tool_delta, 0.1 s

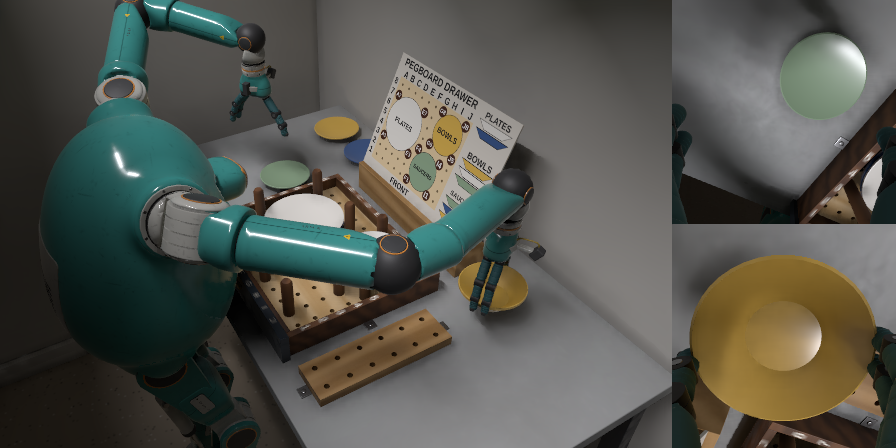R 302 878 903, -1 100 -1, -51 -2 -86, 126, tips 0 -76 145, 12 73 146, -12 73 146. L -216 810 1449, 0 100 1, 84 1 -55, 126, tips 0 83 141, 12 -82 142, -12 -82 142. Base. Camera 974, -1 62 78, 100 2 0

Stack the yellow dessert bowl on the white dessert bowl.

R490502465500500502490t500509503i500493502m500494502 L500500500t500500500i500500500m500500500 B500500500
